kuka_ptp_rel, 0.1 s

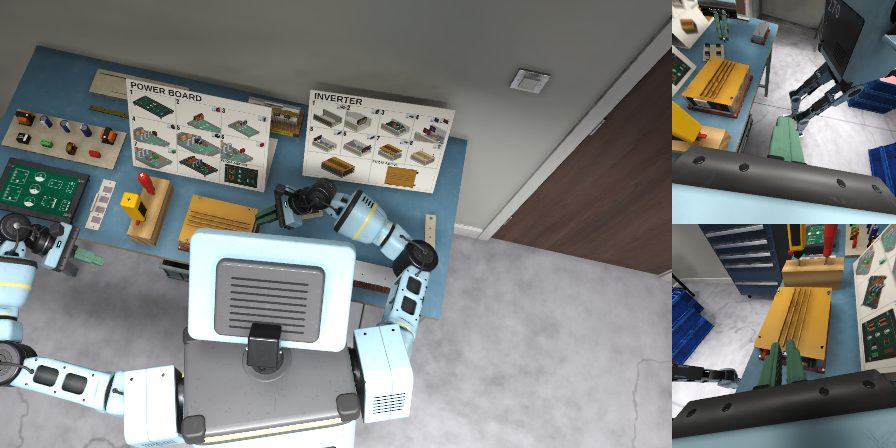R joints 83 32 -65 91 -75 58 -50, 521 -11 148, -3 82 -57, 100 5 1, 8. L joints 107 75 -82 81 -37 103 -96, 415 402 257, -29 -76 -58, -94 35 0, 0. Torso joints 450. Base. Camera -80 -42 1738, 33 -11 -94, -14 -99 6

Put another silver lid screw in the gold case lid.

R: PTP_REL {A1 -0.92, A2 -0.96, A3 -1.50, A4 1.78, A5 -2.74, A6 -2.12, A7 2.45}
R: GRIP(0.0)
L: PTP_REL {A1 -0.02, A2 -0.05, A3 -0.01, A4 -0.11, A5 -0.01, A6 0.04, A7 -0.05}
